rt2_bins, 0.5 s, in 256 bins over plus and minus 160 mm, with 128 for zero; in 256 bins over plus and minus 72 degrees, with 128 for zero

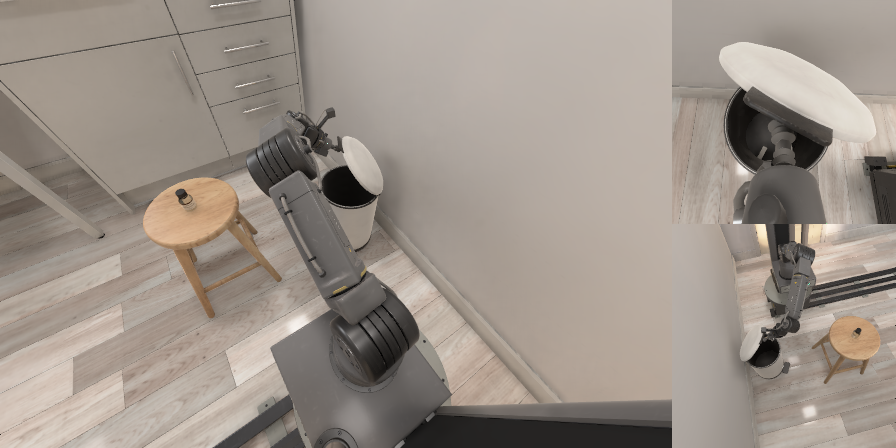R 618 -288 518, -12 -76 -64, -94 -13 32, 40. Camera 3 113 1069, 51 -32 -80, -53 -85 0

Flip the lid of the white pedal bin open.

0 92 62 166 128 128 128 0
